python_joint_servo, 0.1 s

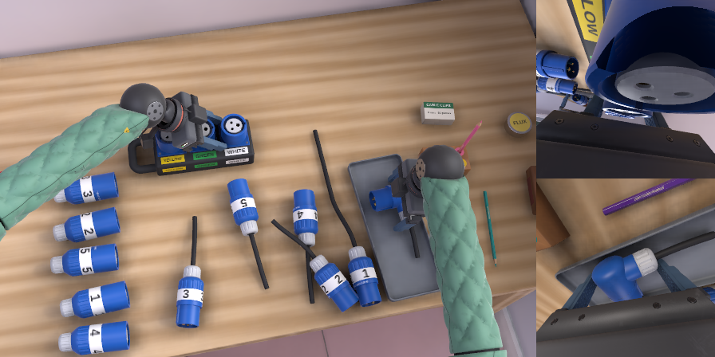R joints -15 75 24 86 84 -92 -85, 579 -871 20, 9 14 -99, -97 25 -5, 102. L joints 88 -19 -99 43 -54 49 131, 823 -536 67, -9 -68 -73, 99 -13 0, 54. Torso joints 564. Camera 178 -380 1346, 37 -16 -92, -29 -95 5
right.servo_j([-0.270, 1.317, 0.416, 1.492, 1.466, -1.612, -1.489])
right.gripper.move(0.102)
left.servo_j([1.528, -0.332, -1.726, 0.749, -0.946, 0.863, 2.281])
left.gripper.move(0.054)
torso.move(0.564)

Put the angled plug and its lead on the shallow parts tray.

right.servo_j([-0.270, 1.310, 0.414, 1.491, 1.463, -1.604, -1.492])
left.servo_j([1.525, -0.333, -1.727, 0.749, -0.948, 0.857, 2.280])
left.gripper.move(0.044)
torso.move(0.563)
